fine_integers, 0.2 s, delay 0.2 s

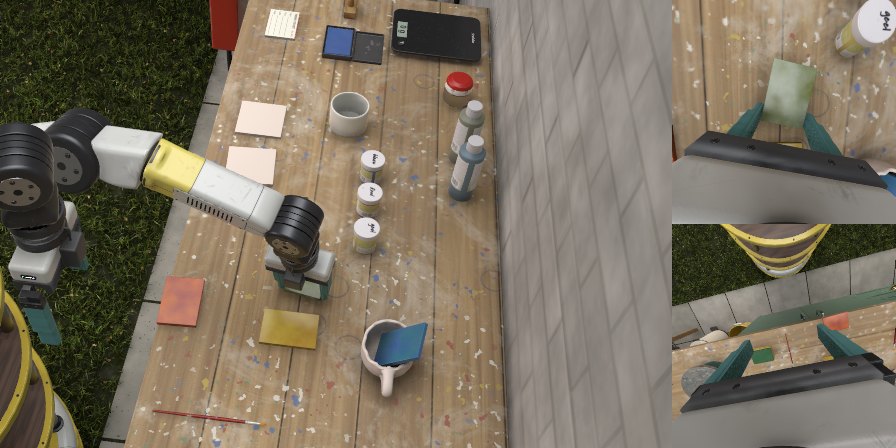R 506 -84 295, 0 0 -100, 0 100 0, 110. L 815 166 23, 7 25 -97, 98 -19 2, 69. Camera 861 -637 1211, 0 63 -78, 99 10 7
50638,-8439,29462,-8,-31391,11,11000,81463,16567,2308,-22914,-18994,-3138,6942

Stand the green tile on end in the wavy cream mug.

50555,-8431,29500,-8,-31407,10,11000,83039,15541,6307,-21923,-22011,-4355,6020
